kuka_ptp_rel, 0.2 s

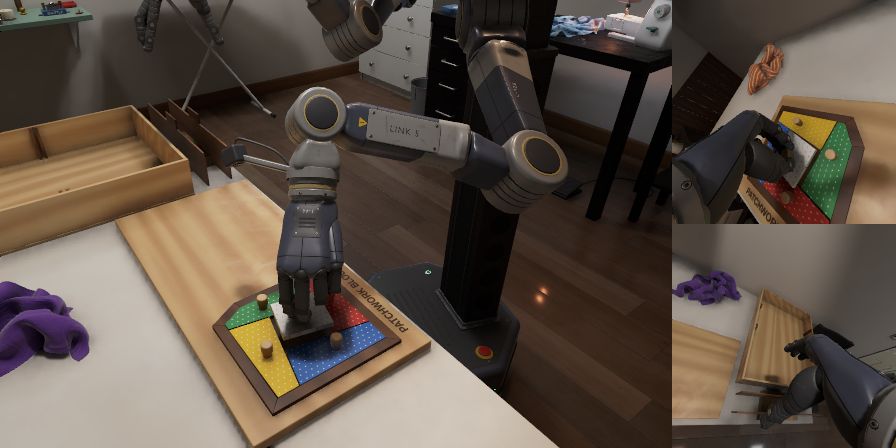R joints -50 85 31 62 -53 -98 7, 582 62 289, 0 0 -100, 100 0 0, 96, tips 15 -12 123, 21 106 124, 4 106 125, -13 107 122, -28 104 102. L joints 69 62 -69 86 23 -95 70, 491 513 58, -1 0 -100, -34 -94 0, 9, tips 15 -32 125, 24 -56 126, 6 -57 126, -10 -41 65, -22 -39 59. Torso joints 520. Camera 579 990 506, -23 -80 -56, -96 28 -1

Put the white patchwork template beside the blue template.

L: PTP_REL {A1 -0.79, A2 0.18, A3 -0.17, A4 -0.99, A5 -0.35, A6 -0.59, A7 0.49}
L: GRIP(0.0)
